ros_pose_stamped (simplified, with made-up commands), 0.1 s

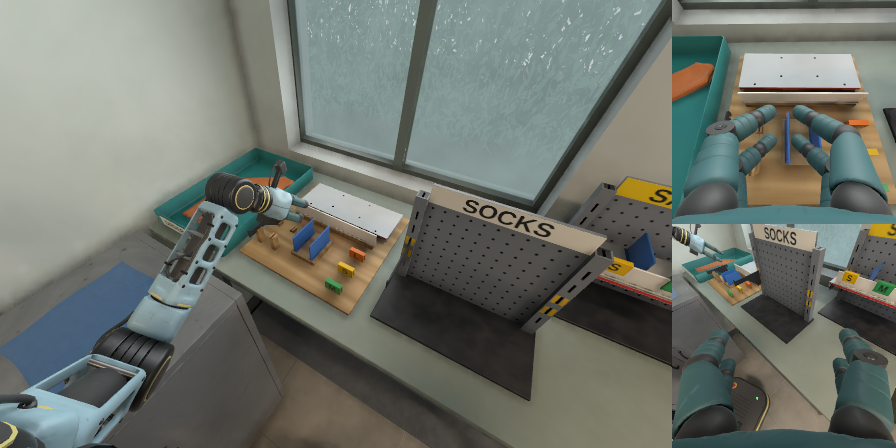R 182 -402 267, 79 40 -47, 43 -90 -5, 112, tips 19 -66 131, 19 66 131, -19 66 131, -19 -66 131. L 637 217 158, 68 -28 -68, -37 -93 0, 16, tips 19 16 131, 19 -16 131, -19 -16 131, -19 16 131. Base. Head 11 44. Camera 132 15 613, 71 14 -69, 19 -98 0
right_pose: {position: {x: 0.1817, y: -0.4018, z: 0.2671}, orientation: {x: -0.841, y: -0.175, z: -0.495, w: 0.132}}
right_gripper: {position: 0.1117}
right_thumb: {thumb_x: 0.0186, thumb_y: -0.0659, thumb_z: 0.1312}
right_index: {index_x: 0.0186, index_y: 0.0657, index_z: 0.1312}
right_middle: {middle_x: -0.0186, middle_y: 0.0657, middle_z: 0.1312}
right_ring: {ring_x: -0.0186, ring_y: -0.0657, ring_z: 0.1312}
left_pose: {position: {x: 0.6374, y: 0.2173, z: 0.1580}, orientation: {x: 0.899, y: -0.175, z: 0.395, w: 0.077}}
left_gripper: {position: 0.0160}
left_thumb: {thumb_x: 0.0186, thumb_y: 0.0164, thumb_z: 0.1310}
left_index: {index_x: 0.0186, index_y: -0.0158, index_z: 0.1311}
left_middle: {middle_x: -0.0186, middle_y: -0.0159, middle_z: 0.1309}
left_ring: {ring_x: -0.0186, ring_y: 0.0161, ring_z: 0.1308}
base: {forward: 0.0000, left: 0.0000, turn_left: 0.000}
head: {pan: 0.191, tilt: 0.766}

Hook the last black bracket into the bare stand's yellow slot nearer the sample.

right_pose: {position: {x: 0.1819, y: -0.4015, z: 0.2672}, orientation: {x: -0.841, y: -0.175, z: -0.495, w: 0.131}}
left_pose: {position: {x: 0.6604, y: 0.2765, z: 0.1406}, orientation: {x: 0.899, y: -0.174, z: 0.395, w: 0.074}}
left_gripper: {position: 0.0159}
left_thumb: {thumb_x: 0.0187, thumb_y: 0.0172, thumb_z: 0.1309}
left_index: {index_x: 0.0186, index_y: -0.0157, index_z: 0.1311}
left_middle: {middle_x: -0.0186, middle_y: -0.0160, middle_z: 0.1309}
left_ring: {ring_x: -0.0186, ring_y: 0.0162, ring_z: 0.1308}
base: {forward: -0.0001, left: -0.0001, turn_left: 0.000}
